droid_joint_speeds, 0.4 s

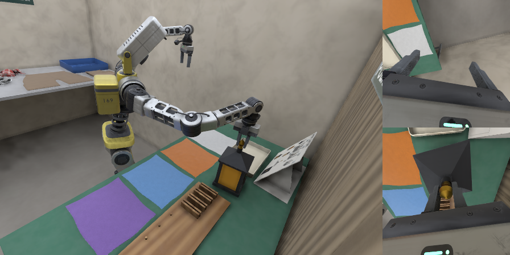R joints 84 58 -64 60 -103 106 -37, 500 -489 1091, 0 0 -100, 59 -80 0, 25. L joints 145 26 -124 72 -44 102 -145, 453 190 1313, 0 0 -100, 0 100 0, 110. Torso joints 478. Base. Camera -99 -1059 1596, 41 76 -50, 91 -41 13

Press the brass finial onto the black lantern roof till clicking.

[-0.05, 0.00, -0.01, -0.01, 0.00, -0.05, -0.01, 0.86, -0.01, -0.02, 0.00, -0.02, 0.00, 0.00, 0.00, 0.00, -0.001, 0.000, 0.000, 0.000]
